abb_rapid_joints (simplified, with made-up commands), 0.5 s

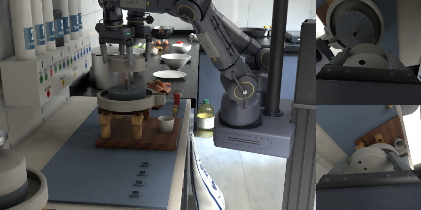R joints -37 62 33 37 -36 97 -26, 473 196 275, 0 11 -99, -99 12 1, 108. L joints 31 23 41 73 -27 91 -88, 484 304 277, 0 -13 -99, 99 -10 1, 99. Torso joints 511. Base. Camera -246 1548 565, 40 -87 -30, -91 -42 0
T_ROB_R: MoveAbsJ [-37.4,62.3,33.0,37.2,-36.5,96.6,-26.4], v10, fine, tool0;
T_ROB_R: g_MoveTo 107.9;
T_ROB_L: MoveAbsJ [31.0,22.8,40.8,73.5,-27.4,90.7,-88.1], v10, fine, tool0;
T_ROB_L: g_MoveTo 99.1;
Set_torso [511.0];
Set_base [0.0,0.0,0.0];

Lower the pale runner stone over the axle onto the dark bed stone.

T_ROB_R: MoveAbsJ [-49.8,72.2,31.7,17.1,-36.7,101.0,-24.8], v200, fine, tool0;
T_ROB_R: g_MoveTo 96.0;
T_ROB_L: MoveAbsJ [41.2,17.3,40.2,73.8,-21.4,93.3,-100.7], v150, fine, tool0;
T_ROB_L: g_MoveTo 96.0;
